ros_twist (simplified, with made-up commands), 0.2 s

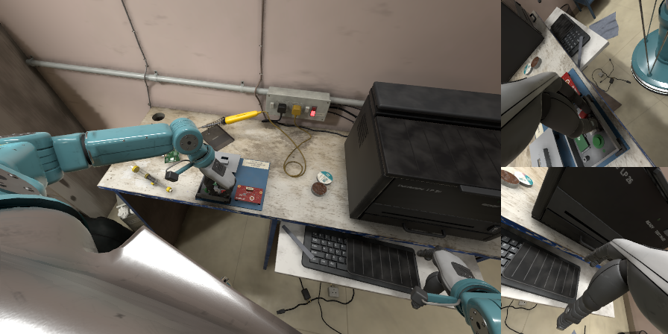R 412 -232 68, 0 0 -100, 100 0 0, 96, tips 15 -12 123, 21 106 124, 4 106 125. L 365 301 34, -8 22 -97, -33 91 24, 5, tips 15 -32 124, 15 -61 126, 7 -44 74. Base. Head 31 53. Camera 123 38 626, 51 31 -80, 52 -85 0

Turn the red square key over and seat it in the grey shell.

right_twist: {linear: {x: 0.000, y: 0.000, z: 0.000}, angular: {x: 0.00, y: 0.00, z: 0.00}}
right_gripper: {position: 0.096}
right_thumb: {thumb_x: 0.000, thumb_y: 0.000, thumb_z: 0.000}
right_index: {index_x: 0.000, index_y: 0.000, index_z: 0.000}
right_middle: {middle_x: 0.000, middle_y: 0.000, middle_z: 0.000}
left_twist: {linear: {x: 0.009, y: 0.000, z: -0.010}, angular: {x: 0.00, y: 0.00, z: 0.00}}
left_gripper: {position: 0.005}
left_thumb: {thumb_x: 0.000, thumb_y: 0.000, thumb_z: 0.000}
left_index: {index_x: 0.000, index_y: 0.000, index_z: 0.000}
left_middle: {middle_x: 0.000, middle_y: 0.000, middle_z: 0.000}
cmd_vel: {linear: {x: 0.000, y: 0.000}, angular: {z: 0.00}}
head: {pan: 0.00, tilt: 0.00}
